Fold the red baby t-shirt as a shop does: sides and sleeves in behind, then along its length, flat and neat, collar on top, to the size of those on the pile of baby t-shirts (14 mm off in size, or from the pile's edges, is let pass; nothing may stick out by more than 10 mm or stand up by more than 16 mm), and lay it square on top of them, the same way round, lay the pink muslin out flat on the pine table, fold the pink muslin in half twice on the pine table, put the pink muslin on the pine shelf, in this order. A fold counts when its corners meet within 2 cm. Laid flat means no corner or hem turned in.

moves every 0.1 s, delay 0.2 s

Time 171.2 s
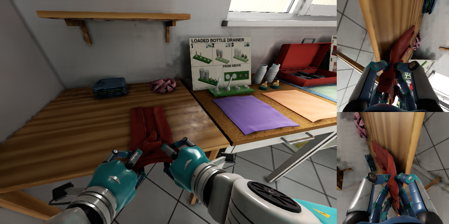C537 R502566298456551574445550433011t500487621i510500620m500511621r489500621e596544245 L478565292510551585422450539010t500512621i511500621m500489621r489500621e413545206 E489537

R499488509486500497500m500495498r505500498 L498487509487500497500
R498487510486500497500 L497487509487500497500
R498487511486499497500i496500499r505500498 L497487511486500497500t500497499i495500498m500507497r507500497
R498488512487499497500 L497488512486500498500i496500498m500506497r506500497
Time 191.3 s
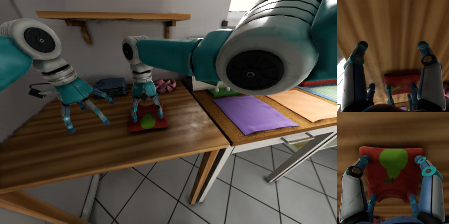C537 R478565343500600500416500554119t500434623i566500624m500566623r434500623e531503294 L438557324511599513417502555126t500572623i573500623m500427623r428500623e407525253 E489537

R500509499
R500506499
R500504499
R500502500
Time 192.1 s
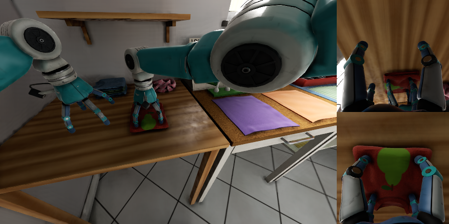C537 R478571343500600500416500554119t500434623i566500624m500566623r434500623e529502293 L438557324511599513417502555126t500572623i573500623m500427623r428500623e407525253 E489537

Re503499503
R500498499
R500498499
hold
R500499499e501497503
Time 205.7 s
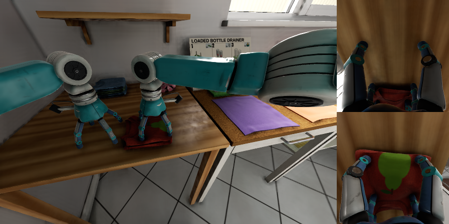C537 R487572328500600500446500416120t500434623i566500624m500566623r434500623e552513298 L443571319500600500418500557126t500572623i573500623m500427623r427500623e405520257 E489537

Ri500500499 L512498502
L510498502
L508499501
L506501500
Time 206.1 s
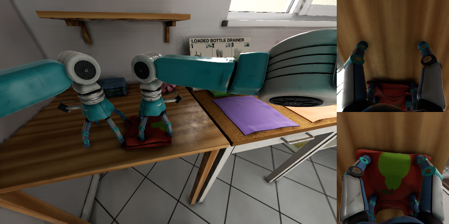C537 R487572328500600500446500416119t500434623i566500624m500566623r434500623e552513298 L448571320500600500418500557126t500572623i573500623m500427623r427500623e408520259 E489537

L503504500
Rt500501500 L502506500
L501506499
L501504499
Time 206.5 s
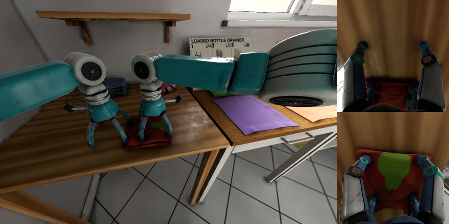C537 R487572328500600500446500416119t500434623i566500623m500566623r434500623e552513298 L450572320500600500418500557126t500572623i573500623m500428623r427500623e411520260 E489537

Ri500500501
hold
Lm500500501
Ri499500500
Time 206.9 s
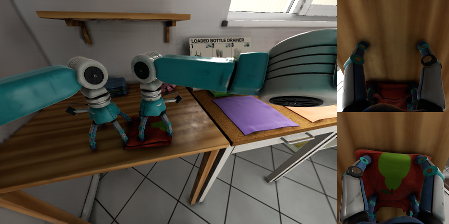C537 R487572328500600500446500416119t500434623i567500623m500566623r434500623e552513298 L450574320500600500418500557126t500572623i573500623m500427623r427500623e411521260 E489537

Rt500499500
R501499500r500500501
R502498500
R504498500
R504499500r501500500 Lm500502500
R503499500
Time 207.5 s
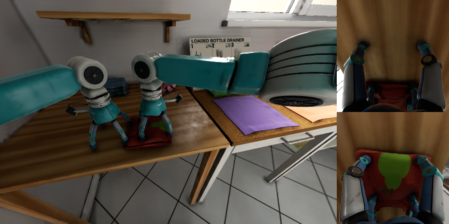C537 R487572329500600500446500416119t500434623i566500623m500566623r433500624e553513298 L450574321500600500418500557126t500572623i573500623m500426623r427500623e411521260 E489537

R503499500
Ri501500500 Lm500502501
hold
Rr501500500
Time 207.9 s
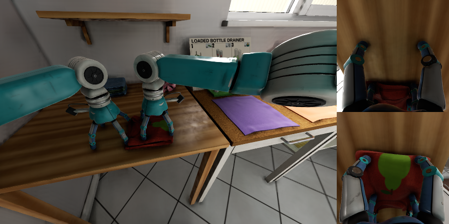C537 R488572329500600500446500416119t500434623i566500623m500566623r434500623e554513298 L450574320500600500418500557126t500572623i573500623m500426622r427500623e411521260 E489537

Rm500500501 Lm500503501
hold
R500495499t500500499 L499496499
R500491499 L498493499m500503502
R500488500 L496491499
R500487500t500500501m500500499 L494490499m500501501
R500487499t500500501 L490491498m500499499
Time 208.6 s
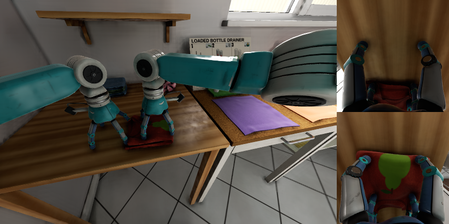C537 R488571329500600500446500416119t500434623i567500623m500566624r434500623e554513298 L450573320500600500418500557126t500572623i573500623m500428623r427500623e411520259 E489537

R500488499 L486492497
R501489499 L485493496
R502490500 L486492496
R503489500 L489491497
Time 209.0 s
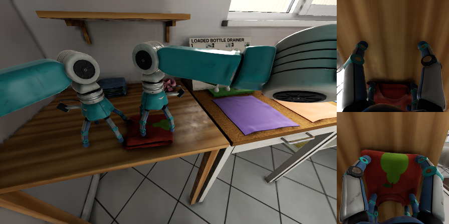C537 R488566329500600500446500416119t500434623i567500623m500566623r434500623e555512299 L446570320500600500418500557126t500572623i573500623m500428624r427500623e407520258 E489537

R504488500 L491489497
R507488500 L492487497
R508490501 L494486498
R507492501 L496488499
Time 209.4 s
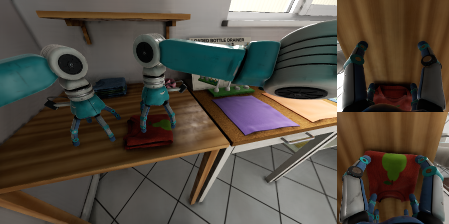C537 R490562329500600500446500416119t500434623i567500623m500566623r434500623e556511300 L441567318500600500418500557126t500572623i573500623m500428623r427500623e403519257 E489537

R505494500 L498491499
R503496500
R501497499
hold
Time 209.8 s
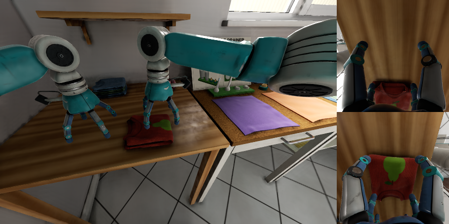C537 R492559330500600500446500416119t500434623i567500623m500566623r434500623e559510301 L439563318500600500418500557126t500572623i573500623m500428623r427500623e401518257 E489537

hold
R509496500t500502500i499500500m500499500 L507497501t500499500i498500500m500501500r501500500
R520494500t500504501i493500502m500493502r507500502 L516496503t500495502i492500503m500507503r507500503
R530492501t500503500i497500500m500496500r503500500 L526495504500499500500t500496500i496500500m500504500r503500500e519502509
R535490501t500503500i496500500m500496500r504500500 L531495505t500498501i497500501m500503501r503500501
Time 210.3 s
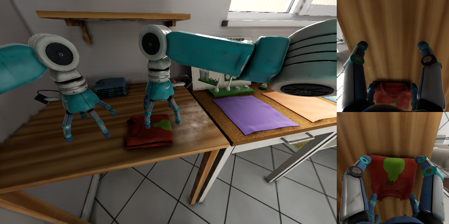C537 R494559330500600500446500416119t500434623i566500623m500566623r434500623e561510302 L440563318500600500418500557126t500572623i572500623m500428623r428500623e402517257 E489537

R537490500t500502499i498500499m500497499r502500499 L533496505500499500500t500494501i491500502m500509502r509500502
R536490500t500506499i493500499m500496499r507500499 L534496506500499500500t500495499i497500499m500504499r504500499
R534491500t500509500i496500500m500496500r504500500 L535497506500498500500t500492499m500507499r507500499
R533492499501500500500t500503500i495500500m500495500r504500500 L536498506t500499499i500500498m500499498r499500498
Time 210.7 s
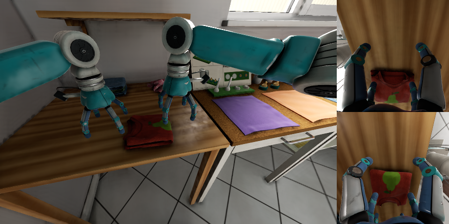C537 R508555331499600500446500416109t500438623i561500624m500560623r439500624e574511302 L452561321500600500417500556120t500567624i566500625m500434625r433500625e410517262 E489537

R533494498504500500500t500501500i496500500m500495500r504500500 L538499506t500499500i497500499m500501499r501500499
R531495497506500501500t500501500i496500500 L539498507t500499500m500501499r502500499
R529495496507500501500t500502500 L541499507i495500501m500505501r505500501
R527495496507500501500t500501500i497500500m500496500r503500500 L538501506t500492501i487500501m500513501r513500501
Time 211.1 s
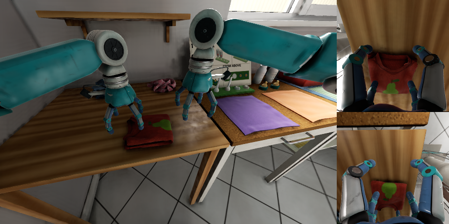C537 R522553331499600502446502416097t500444623i555500623m500555623r445500623e588511300 L467561324500600499416500554110t500562623i562500623m500439624r438500624e422515268 E489537

R524495496507500501500t500506500i489500500m500489500r511500500 L531503505t500498500i496500500m500503500r503500500
R519496496506500501500t500501500i497500500m500497500r503500500 L521505504t500494500i491500500m500509500r509500500
R512496496504500501500i503500500m500503500r497500500 L513509502t500503499i507500499m500493499r493500499
R507497497m500506500 L507512500
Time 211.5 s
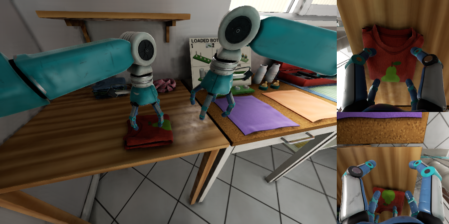C537 R534551330497599513446509417089t500447623i550500623m500549623r450500623e601510295 L483563327500600499416500554096t500556624i552500624m500447624r447500624e436511272 E489537

R503497499501500500500i504500500 L502508499
R501498499 L500502500
hold
hold
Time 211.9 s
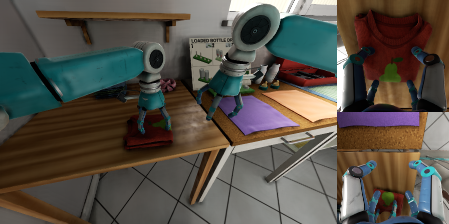C537 R537551329496599517445512417092t500447623i552500623m500552623r448500623e606510293 L487567328500600500416500554104t500559623i558500623m500442623r441500624e441511272 E489537

hold
L500498499
L500499499
L500501499
L500503499
L500505499
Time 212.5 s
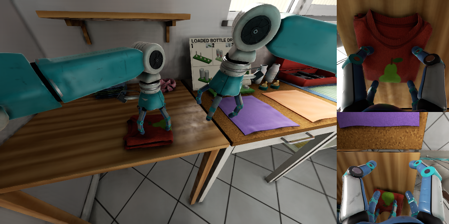C537 R538551329497598517445512417092t500447623i553500623m500552623r447500623e606510293 L486567328500600500416500554105t500559623i559500623m500441623r440500623e441511272 E489537

L500505499
L500505499
L500504500
L501503500
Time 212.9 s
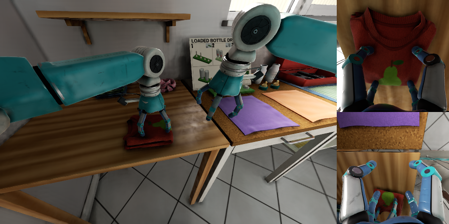C537 R538551329497598517445512417092t500447623i553500623m500552623r447500623e606510293 L486570328500600500416500554105t500559623i559500623m500441623r440500623e442511271 E489537

hold
L500499499
hold
hold
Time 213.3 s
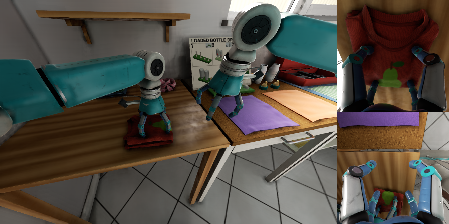C537 R537551329497598517445512417092t500447623i553500623m500552623r447500623e606510293 L487572328500600500416500554105t500559623i559500623m500441623r440500623e442511271 E489537

hold
L499500499500498500500
L498501499500495500500
L496500498500491500500t500501500
L494500498500488500500
L493500497500486500500
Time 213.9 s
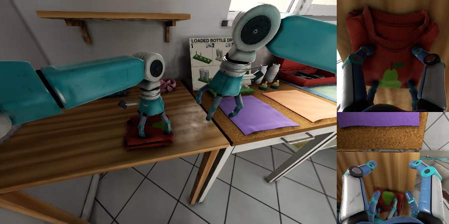C537 R537551329497598517445512417092t500447623i553500623m500552623r447500623e606510293 L486572328500600500414500552105t500559623i559500623m500441623r440500623e442512271 E489537

L493499496500485500500r501500500
L491499496500485500500
L490500495500485500500
L490499495500485500500i501500500
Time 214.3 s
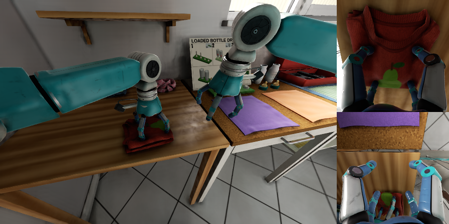C537 R537551329496598517445512417092t500447623i553500623m500552623r447500623e606510293 L484572327500600500406500535106t500560623i559500623m500440623r440500623e440514269 E489537

L490499494500485500500
L489500494499485501500
L489500494499485500500
L489499493500485500500
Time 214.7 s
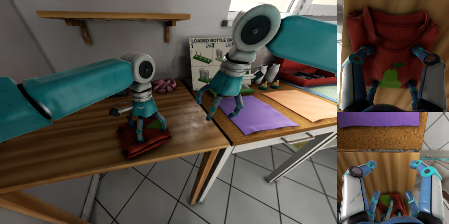C537 R537551329496598517445512417092t500447623i553500623m500552623r447500623e606510293 L480572325500600500401500514106t500560623i559500623m500440623r441500623e436518267 E489537

L489499493500485500500m500501500
L489500493500485500500t500500501i501500501
L489500494500485501500
L489500493500485501500
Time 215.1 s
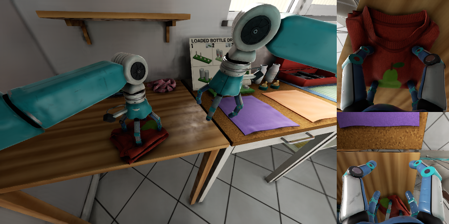C537 R538551329497598517445512417092t500447623i553500623m500552623r447500623e606510293 L476572323500600500400500492106t500560623i559500623m500440623r441500623e433521264 E489537

L490499492499485500500
L489500491499485500500t500500499
L489500491500485500500i500500499r499500500
L489500489500485500500
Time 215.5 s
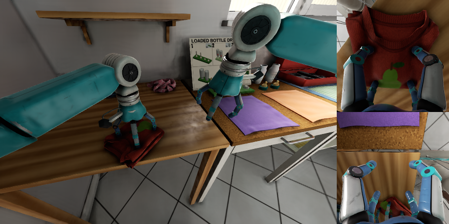C537 R537551329496598517445512417092t500447623i553500623m500552623r447500623e606510293 L471572320500600500404500471105t500559624i560500624m500441623r441500623e430524261 E489537

L490499489500485500500
L489499488500485500500
L489500488500485500500t500501500
L489500487499485500500
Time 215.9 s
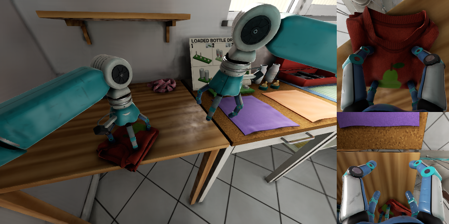C537 R538551329497598517445512417092t500447623i553500623m500552623r447500623e606510293 L467572316500600500413500451105t500559623i559500623m500441623r440500623e428528256 E489537

L490499487499485500500
L489499486500485501500r501500500
L489500486500486501500
L489500486500487500500
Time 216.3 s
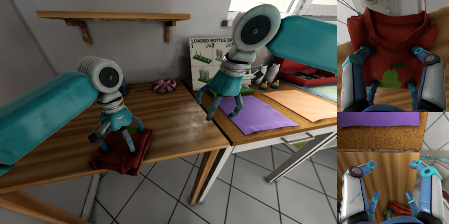C537 R537551329496598517445512417092t500447623i553500623m500552623r447500623e606510293 L463572311501600500426500433105t500559623i559500623m500441623r440500623e425532251 E489537

L490500487500487500500
L492500489499490500500
L494499492499493500500
hold
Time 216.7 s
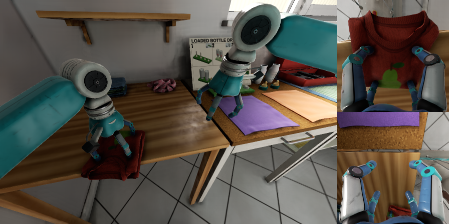C537 R537551329496598517445512417092t500447623i553500623m500552623r447500623e606510293 L459572306500600501440501420105t500559623i560500623m500441623r441500623e424536245 E489537

hold
hold
hold
L500496499
L500491499
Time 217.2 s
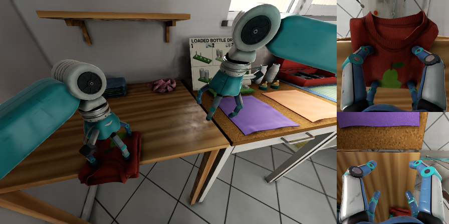C537 R537551329496598517445512417092t500447623i553500623m500552623r447500623e606510293 L457572304500600500445500416105t500559623i560500623m500441623r441500623e423537243 E489537

L500486499501499500500m500500501e503500501
L500482499502500501500
L501480499504500501500m500499500
L500480500505500501500t500499500i499500500r501500500
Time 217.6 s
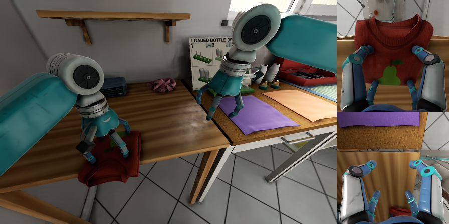C537 R538551329497598517445512417092t500447623i553500623m500552623r447500623e606510293 L457569304500600501446501416106t500560623i560500623m500440623r441500623e424537243 E489537

L500481499506497501500t500495501i493500501m500506501r507500501e491497502
L500481499507494501500t500497500i496500500m500502500r503500500e487496503
L500480500509491500500t500498500i496500500m500503500r504500500e489498501
L500481500510489499500t500494500i491500500m500509500r509500500e493499500
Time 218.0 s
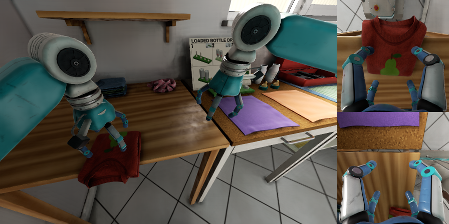C537 R537551329496598517445512417092t500447623i553500623m500552623r447500623e606510293 L457561304498600509448506415101t500557624i557500623m500442624r444500623e422536244 E489537

L500482500509489500500t500498500i499500500m500503499r501500500e494499500
L500484500508489500500t500498500i494500500m500504500r505500500e494497501
L501487500507492500500i502500500m500499500r498500500e495497502
L500491500505495500500t500498500i496500500m500505500r504500500e496498502
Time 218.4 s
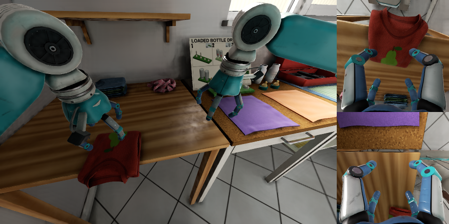C537 R537550329497598517445512417092t500447623i553500623m500552623r447500623e606510293 L457553305496598521462518409092t500553623i551500623m500448623r449500623e419535244 E489537

L500494500502497500500t500499500i503500500m500499500r498500500e498499501
L500497500
Lt500501500r497500500
hold
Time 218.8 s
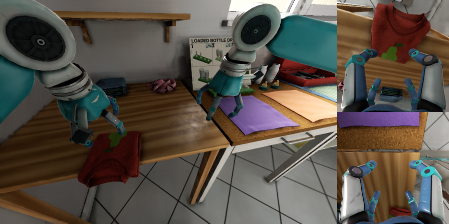C537 R538551329497598517445512417092t500447623i553500623m500552623r447500623e606510293 L457551305494596527469524408090t500552623i551500623m500449624r450500623e417534245 E489537

B499500500
B491500500
B477500500
L501496496501500500500 B462500500
B452500500
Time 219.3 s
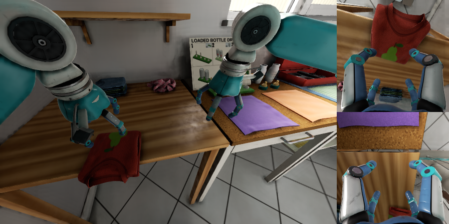C537 R538551329497599517445512417092t500447623i553500623m500552623r447500623e606510292 L457551305494596526469523408092t500553623i553500623m500447624r448500623e417534244 E489537

B448500500
B450500501
B456500501
L500499500 B469500501
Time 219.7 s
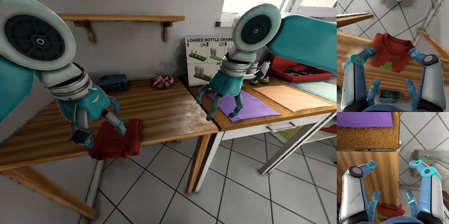C537 R538550329496598517445512417092t500447623i553500623m500552623r447500623e606510294 L457550305494596527469524408092t500553623i553500623m500447624r448500623e417534245 E489537

B486500501
hold
hold
hold
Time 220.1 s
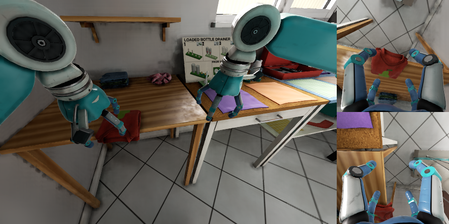C536 R537550329496598517445513417092t500447623i553500623m500552623r447500623e606510294 L457551305494596527469524408092t500553623i553500623m500447624r448500623e417535246 E489537

hold
hold
hold
hold
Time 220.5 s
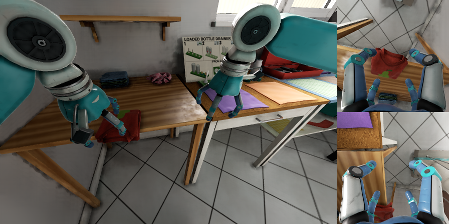C537 R537551329496598517445512417092t500447623i553500623m500552623r447500623e606510294 L457551305494596527469524408092t500553623i553500623m500447624r448500623e417535245 E489537

hold
hold
L501499501501501500500
L503499502501502500500
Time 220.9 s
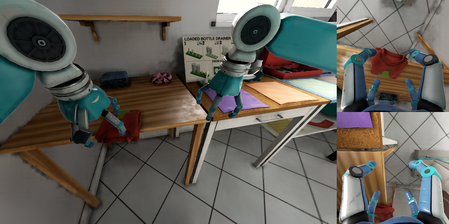C537 R537551329497598517445512417092t500447623i553500623m500552623r447500623e606510293 L457551305494596527469524408092t500553623i553500623m500447624r448500623e417534245 E489537

L504499503502504499500
L507498504503506499500
L508498506504507499500
L510498507505509499500e495497503
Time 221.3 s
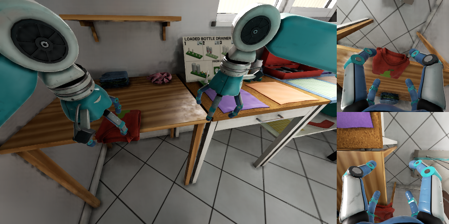C537 R537551329497598517445512417092t500447623i553500623m500552623r447500623e606510293 L458551306496596529466526410092t500553623i553500623m500447624r448500623e417534245 E489537

L513499508506511498500e494496503
L515499509506512498500e494496503
L516498510507513498500e494496504
L518497510508515497500e493496504
